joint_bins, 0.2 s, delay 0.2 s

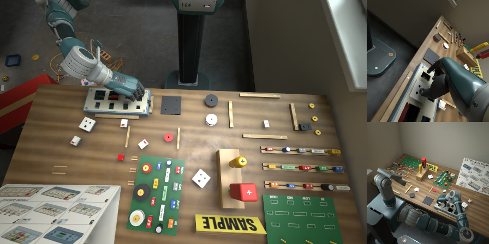R joints 36 72 -38 115 106 -75 -58, 403 -218 62, 2 -2 -100, -1 100 -2, 32, tips 15 15 125, 15 81 125, 6 44 74, -10 40 66, -22 39 59. Torso joints 640. Base. Camera 719 0 667, -33 -1 -95, -6 100 1

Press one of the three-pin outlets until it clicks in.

124 131 129 122 132 129 120 91 126 125 127 128 128 128 128 128 128 128 128 128 128 128 128 128 128 128 128
